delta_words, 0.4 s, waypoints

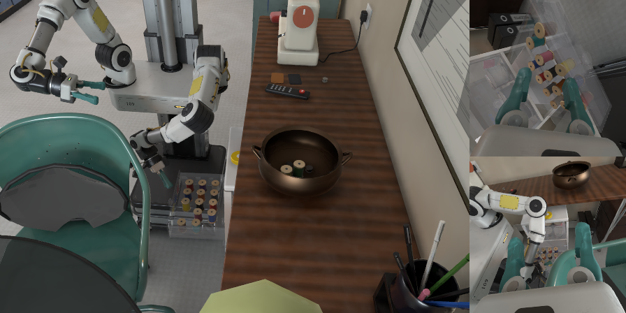R -390 590 928, 96 27 2, 5 -8 -100, 72. L -254 1050 1011, 50 74 -45, -33 64 69, 44. Camera 1545, 0 67 74, 100 0 0

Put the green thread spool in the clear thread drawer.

R right 0 tipaway 0 L right 62 up 98 near 44 tipnear 13 ccw 24 tipleft 8
